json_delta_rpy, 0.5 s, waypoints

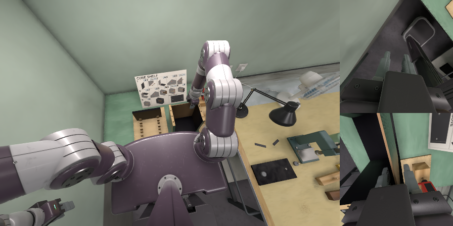R 403 -243 1033, 0 1 -100, 100 0 0, 34. L -62 401 1265, -1 1 -100, 49 -87 -1, 30. Base. Camera 1 -11 1846, 41 -7 -91, -18 -98 0

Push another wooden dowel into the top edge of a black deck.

{"right": {"position": {"x": -6.0, "y": -44.0, "z": 88.3}, "rotation": {"roll": -0.4, "pitch": 0.1, "yaw": -7.0}}, "left": {"position": {"x": -1.1, "y": 1.2, "z": -0.4}, "rotation": {"roll": 0.1, "pitch": -0.1, "yaw": -0.3}}, "base": {"forward": -0.2, "left": 0.1, "turn_left": 0.0}}
